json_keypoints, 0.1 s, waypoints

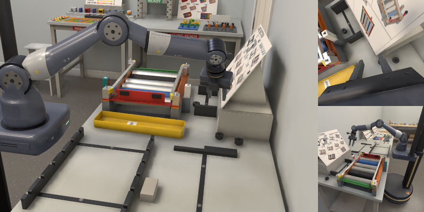R 730 226 173, 11 46 -88, 97 -23 0, 44. Base. Camera 701 -983 666, -14 90 -42, 98 17 3
{"arm": {"points": [717.4, 170.9, 279.4, 698.6, 232.9, 173.4, 761.4, 218.3, 173.3]}, "base": [0.0, 0.0, 0.000]}

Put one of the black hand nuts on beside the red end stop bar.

{"arm": {"points": [731.9, 148.5, 272.4, 712.7, 210.1, 166.2, 775.6, 196.0, 166.2]}, "base": [0.0, 0.4, 0.000]}
